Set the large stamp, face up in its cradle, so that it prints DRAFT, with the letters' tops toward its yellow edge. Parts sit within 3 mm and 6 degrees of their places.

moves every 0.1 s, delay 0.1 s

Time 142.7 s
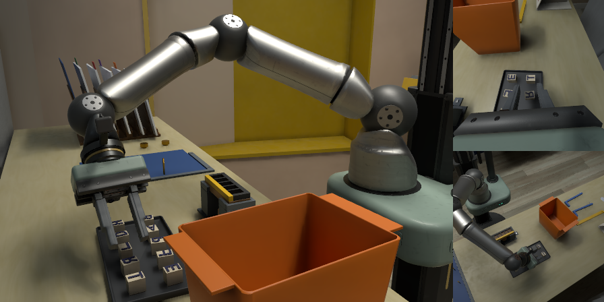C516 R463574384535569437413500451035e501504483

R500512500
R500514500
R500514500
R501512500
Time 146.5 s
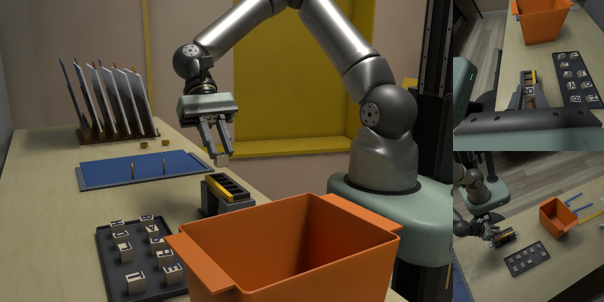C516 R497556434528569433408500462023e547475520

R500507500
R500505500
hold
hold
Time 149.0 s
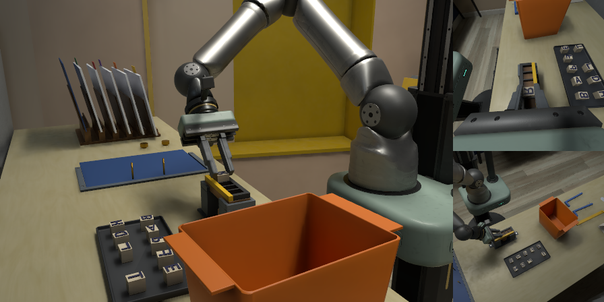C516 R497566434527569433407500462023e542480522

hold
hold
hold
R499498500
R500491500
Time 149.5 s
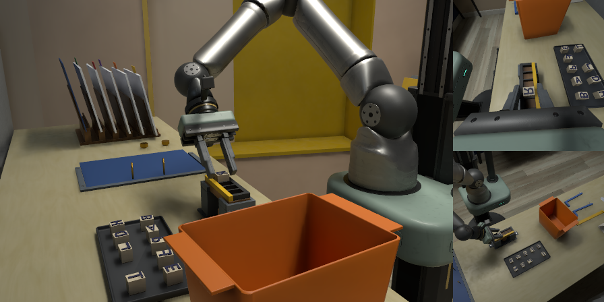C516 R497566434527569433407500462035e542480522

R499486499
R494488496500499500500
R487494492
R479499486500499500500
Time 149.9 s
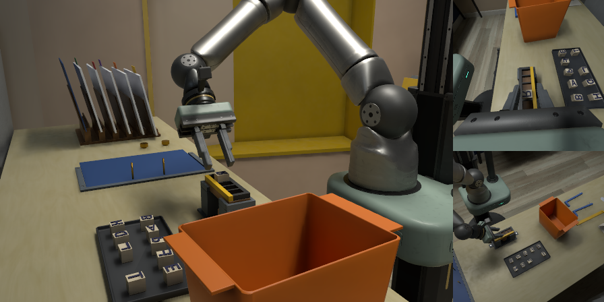C516 R495561433528569433408500462035e543478521

R472502481500498500500
R467505478500498500500
R464507476500498500500
R463509475500498500500
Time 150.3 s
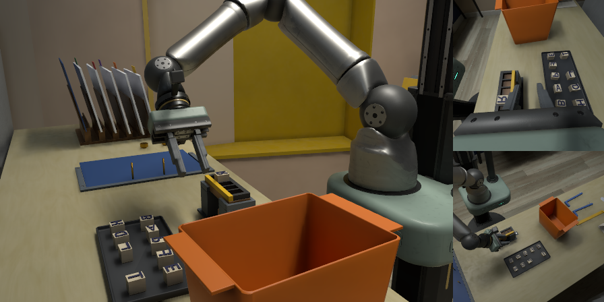C516 R482562424530569434409500459035e531483515

R463511476
R463512476500499501500
R463513476500498501500
R466514477500498501500
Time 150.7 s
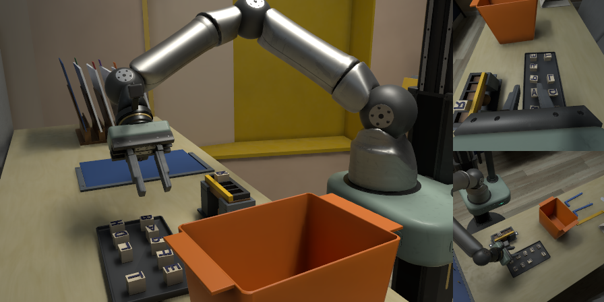C516 R466567413532569435410500456035e516492505

R471515481500498500500
R480515487
R487514491
R494510496500500501500
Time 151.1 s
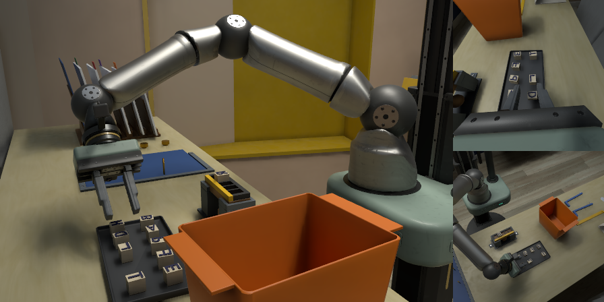C516 R455574406534569436411501454035e505503495

R498508499
hold
hold
hold
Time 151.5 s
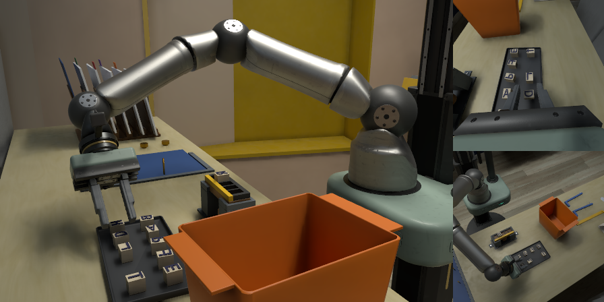C516 R454576405533569436411500454035e503506494

R500500500
hold
R500505500
R501512501
R501514501
R501513500
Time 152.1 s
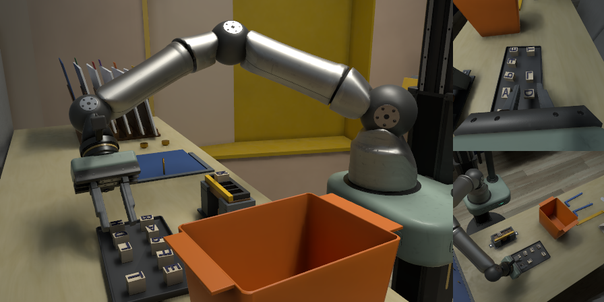C516 R454579405533569436411500454035e503507494

R500509500
hold
hold
R500500500500500500480
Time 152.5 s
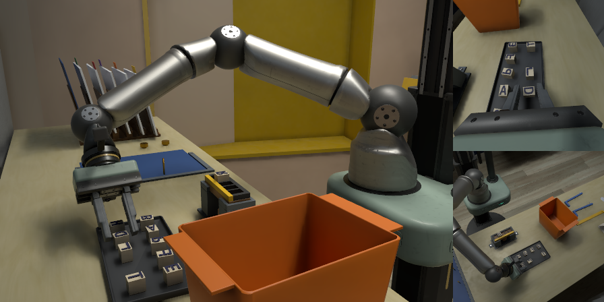C516 R454583405533569436411500454035e502509494

hold
hold
hold
R500498500
R500493500
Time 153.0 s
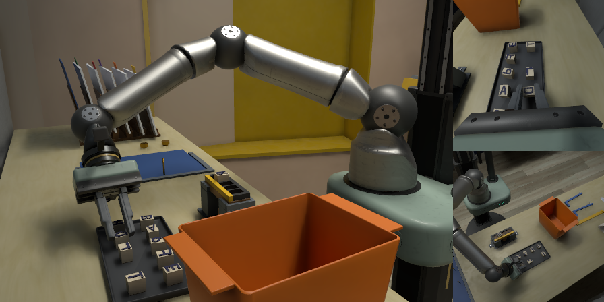C516 R454583405533569436411500454023e502509494

R500486500
R500480500
R500479500
R500487500
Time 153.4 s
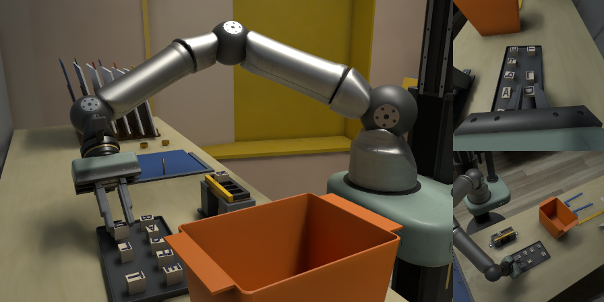C516 R454577405533569436411500454023e503506494

R500496500
hold
R500500500
R500499500500502500500
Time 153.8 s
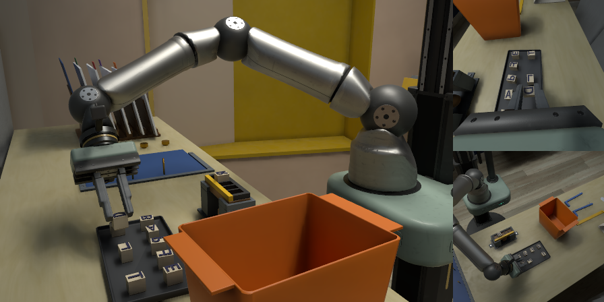C516 R454574405533569436411500454023e504505494

R500494500500509500500
R501490501500516500500
R503488503500518500500
R504489504500519500500
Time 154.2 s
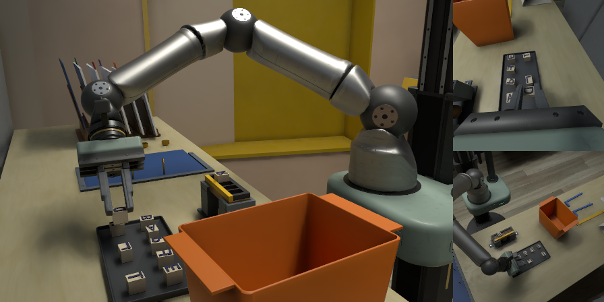C516 R455571406522569431405500469023e507500497

R505489504500519500500
R506489505500519500500
R506490506500519500500
R506490506500519500500
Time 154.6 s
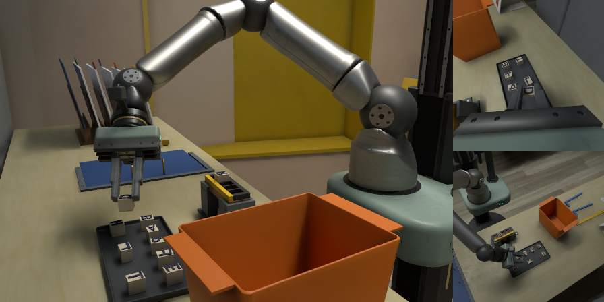C516 R457566408501569428400500498023e517488503

R506491506500519500500
R507491507500519500500
R507492507500519500500
R506492507500518500500
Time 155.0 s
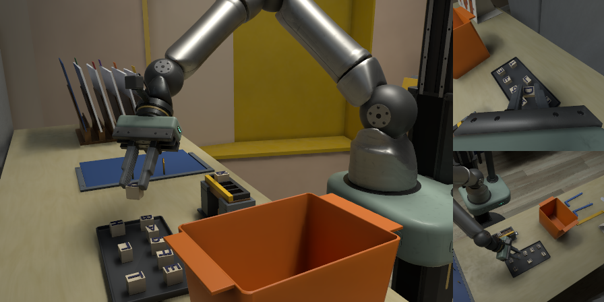C516 R460562411480569430404500528023e528477504

R506493507500518500500
R507493508500519500500
R507493507501519500500
R507494508501519500500
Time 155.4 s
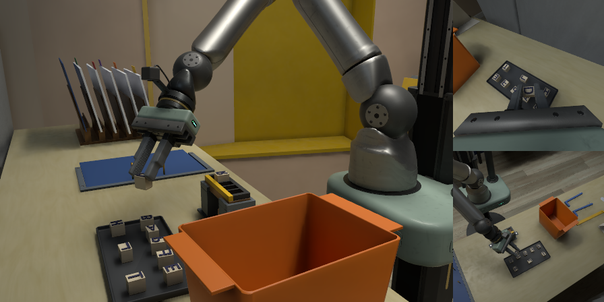C516 R463559414461569439416500554023e539467500

R507494508500519500500
R507494508500519500500
R507495508500519500500
R508496508500519500500
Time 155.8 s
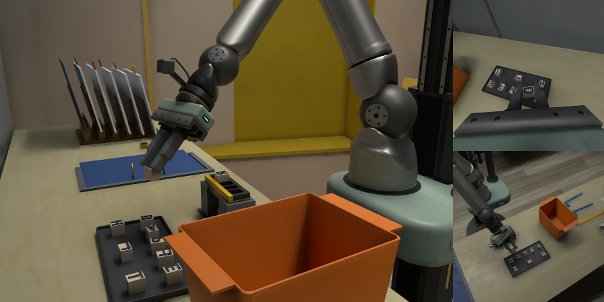C516 R466556417445569453435500576023e550458490

R508496509500519500500
R508496509500519500500
R508497509501519500500
R508496509501519500500
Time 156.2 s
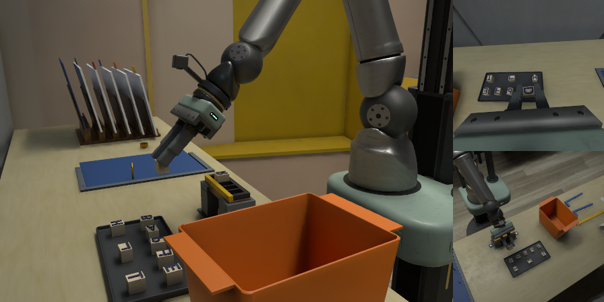C516 R469554422434569471460500592023e561452477

R509496509500519500500e518495480
R509498511500519500500e510498492
R509499511500519500500e505499495
R510499509500519500500e503499495
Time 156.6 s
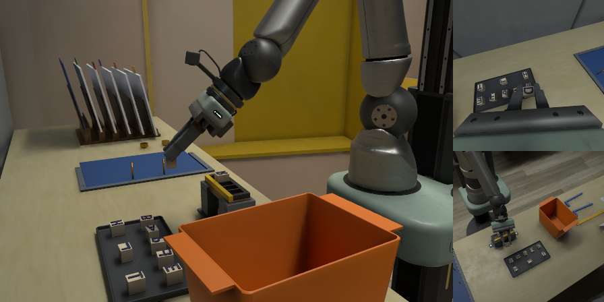C516 R473553426428569491488500599023e569449467

R510500509500519499500
R510500510500519499500
R510500510500519500500
R511500509500519500500e486503505
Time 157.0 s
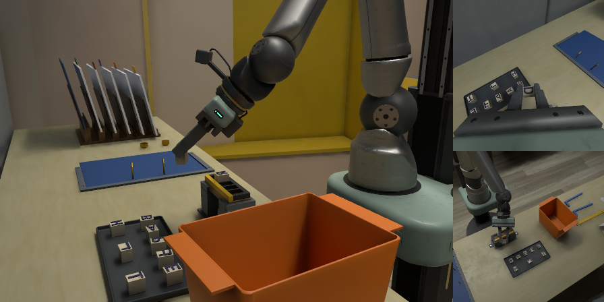C516 R477552430429569512516500599023e570449465

R510500509500520500500e484504505
R510501510500520500500
R511502508501519500500
R511501509500519500500
